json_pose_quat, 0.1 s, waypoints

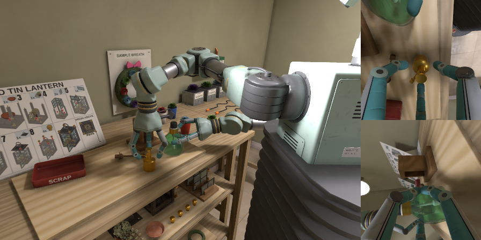R 321 438 76, -1 98 -21, -50 -19 -85, 49, tips 0 -8 147, 9 3 147, -69 39 148. L 165 525 79, 0 0 -100, -39 -92 0, 60, tips 0 38 147, 33 -19 147, -33 -19 147. Base. Camera -471 429 450, 93 -1 -37, 0 -100 2
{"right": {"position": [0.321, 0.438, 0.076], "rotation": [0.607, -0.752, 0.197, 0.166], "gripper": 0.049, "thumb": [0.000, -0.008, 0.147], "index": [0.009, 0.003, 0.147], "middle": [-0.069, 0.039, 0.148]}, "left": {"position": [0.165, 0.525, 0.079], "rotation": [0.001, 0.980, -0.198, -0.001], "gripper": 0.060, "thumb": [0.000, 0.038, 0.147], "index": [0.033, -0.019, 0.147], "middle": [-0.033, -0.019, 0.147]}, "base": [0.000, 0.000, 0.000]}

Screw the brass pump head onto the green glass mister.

{"right": {"gripper": 0.034, "index": [-0.004, 0.008, 0.142], "middle": [-0.053, 0.030, 0.153]}, "left": {"position": [0.165, 0.524, 0.032], "rotation": [-0.001, 0.981, -0.196, -0.001], "gripper": 0.046, "thumb": [0.000, 0.031, 0.147], "index": [0.026, -0.015, 0.147], "middle": [-0.026, -0.015, 0.147]}, "base": [0.000, 0.000, -0.001]}
